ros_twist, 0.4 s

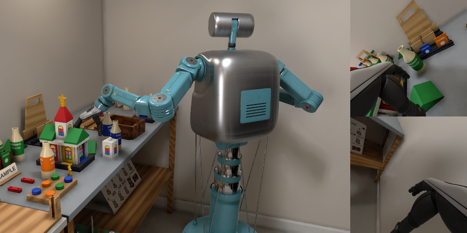R 249 -350 0, -9 0 -100, 100 0 -9, 96, tips 15 -12 123, 21 106 124, 4 106 125. L 192 674 84, 0 0 -100, -34 -94 0, 82, tips 15 2 125, 21 -95 126, 4 -95 126. Base. Camera -1279 1075 664, 82 -48 -31, -49 -87 4

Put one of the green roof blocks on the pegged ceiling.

right_twist: {linear: {x: 0.000, y: 0.000, z: 0.000}, angular: {x: 0.00, y: 0.00, z: 0.00}}
right_gripper: {position: 0.096}
right_thumb: {thumb_x: 0.000, thumb_y: 0.000, thumb_z: 0.000}
right_index: {index_x: 0.000, index_y: 0.000, index_z: 0.000}
right_middle: {middle_x: 0.000, middle_y: 0.000, middle_z: 0.000}
left_twist: {linear: {x: -0.001, y: 0.001, z: -0.018}, angular: {x: 0.00, y: 0.00, z: 0.00}}
left_gripper: {position: 0.082}
left_thumb: {thumb_x: 0.000, thumb_y: 0.000, thumb_z: 0.000}
left_index: {index_x: 0.000, index_y: 0.000, index_z: 0.000}
left_middle: {middle_x: 0.000, middle_y: 0.000, middle_z: 0.000}
cmd_vel: {linear: {x: 0.000, y: 0.000}, angular: {z: 0.000}}
